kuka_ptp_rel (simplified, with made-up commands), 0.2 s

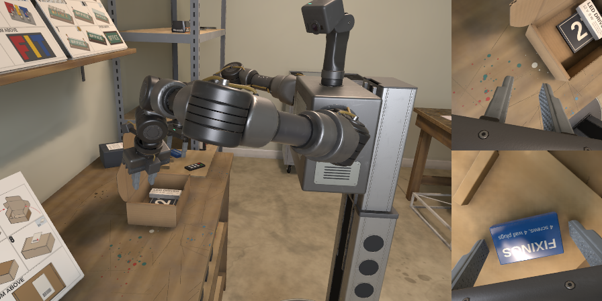R joints 98 44 -126 62 -56 24 -115, 622 -483 846, 12 13 -98, 75 -66 0, 103. L joints 114 43 -107 108 -59 12 -69, 564 219 1020, 24 -35 -91, -75 -66 5, 34. Torso joints 694. Base. Camera 292 1072 1437, 6 -94 -35, -100 -7 3

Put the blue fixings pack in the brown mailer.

R: PTP_REL {A1 -0.08, A2 0.07, A3 0.09, A4 0.20, A5 0.13, A6 -0.19, A7 0.13}
R: GRIP(70.4)
L: PTP_REL {A1 -0.01, A2 0.08, A3 -0.01, A4 -0.01, A5 0.02, A6 0.02, A7 -0.08}
